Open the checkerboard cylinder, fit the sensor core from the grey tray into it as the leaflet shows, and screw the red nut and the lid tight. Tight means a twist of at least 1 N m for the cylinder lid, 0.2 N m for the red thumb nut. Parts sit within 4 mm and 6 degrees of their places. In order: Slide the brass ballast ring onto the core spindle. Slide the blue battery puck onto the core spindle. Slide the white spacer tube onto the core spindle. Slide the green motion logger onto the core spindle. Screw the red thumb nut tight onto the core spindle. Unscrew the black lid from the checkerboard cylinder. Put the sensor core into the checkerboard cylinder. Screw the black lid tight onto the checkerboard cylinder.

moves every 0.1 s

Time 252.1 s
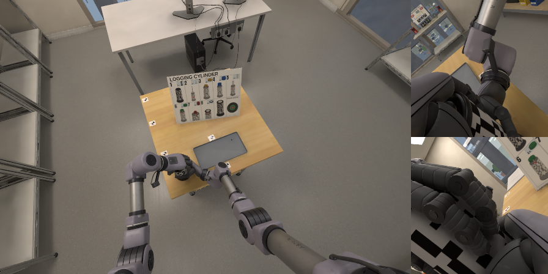C566 R457709295404506473473499596045t517515623i523577624m505574625r486578621l463587608e536650236 L464698293498600499404498471079t517506624i524415626m505408626r485410621l462405607e441653211 E489566

hold
Rl502493502 L495520492496511500500
L494520492496518500500
L494520492496520500500t497491502i501494500m500499499r500502501l500499500
Rl502494501 L494520493496520500500t495491501i501490499m500498498
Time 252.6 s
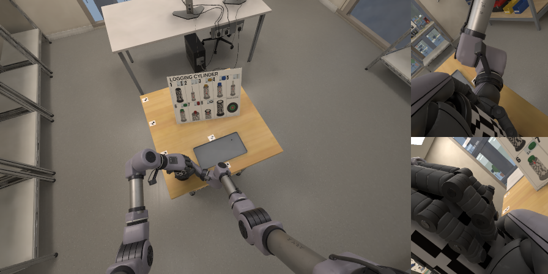C566 R456709295404506474474499597045t517515623i523577624m505574625r486578621l463588608e536650236 L463698292498600500401498486079t517505624i524415626m505409626r485408621l462405607e440652214 E489566

L494520494496521501500t492491501i501488498r500505502
L495519494496519501500t487490501m500500499r501509502
Rl503494502 L495518495495513500500t485491500i500501500m500503500r501512502l500501500
Ri499482498l503493502 Li499507501m500504501r501514501
Rm500491498l503493502
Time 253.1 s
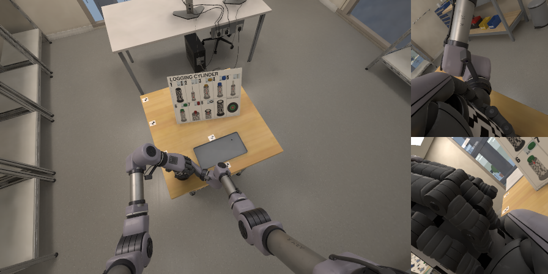C566 R456709295403506474474499597045t517515623i523577624m505574625r486579621l463588608e535650236 L462699292499600500400499507082t518504624i525407625m505408624r485408622l462405606e440651219 E489566

Rl503494502 Li499505501m500500502r500503500
Rl503494502 L497518495m500499502r500503500
Rl503494502 L498513496497502501500m500499502r500505501
Rt497537490m500492497l503494502 L499507498497500500500r501510502
Rl503494502 L500501499498498499500m500502500
